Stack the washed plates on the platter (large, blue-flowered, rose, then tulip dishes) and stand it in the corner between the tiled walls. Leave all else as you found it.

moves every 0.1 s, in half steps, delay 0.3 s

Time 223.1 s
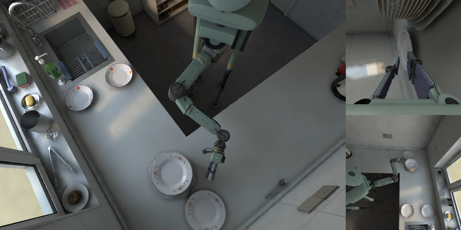C571 R541790255471531409510595529019e494754373

R498512495497498501500
hold
R497502501500500500500
R497502496
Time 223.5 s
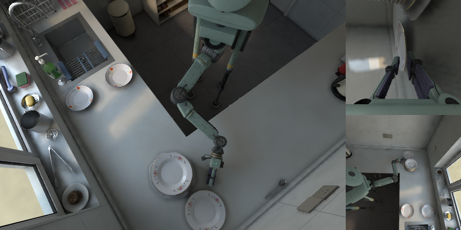C571 R542799249476526406506597525019e497762371

R494514474
R493526450
R488526443e536514477
R488516448e531506481
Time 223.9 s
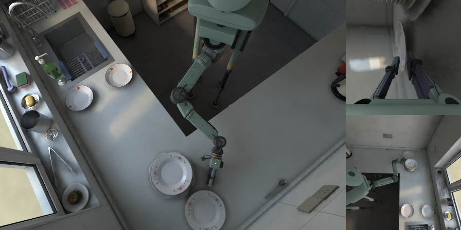C571 R542799248476526406506597525019e497763371

R488506459e524504486
R492504473499500502481e520504488
R496498486
hold
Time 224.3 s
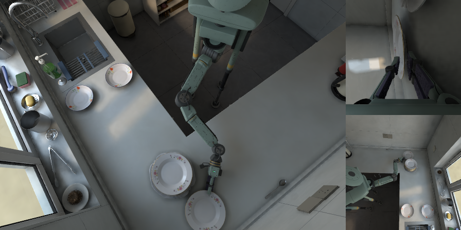C571 R539804236476526406506597525019e505766366

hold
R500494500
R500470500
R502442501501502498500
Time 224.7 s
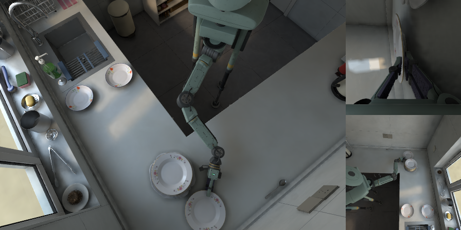C571 R539804234476525406506597525004e507766366

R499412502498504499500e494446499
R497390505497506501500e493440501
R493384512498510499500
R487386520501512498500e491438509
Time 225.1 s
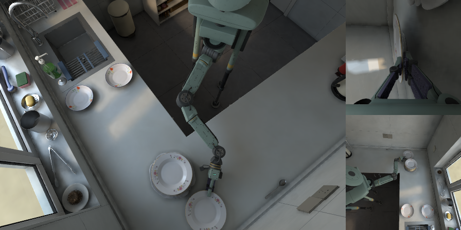C571 R539797234475528407507596527004e506763366

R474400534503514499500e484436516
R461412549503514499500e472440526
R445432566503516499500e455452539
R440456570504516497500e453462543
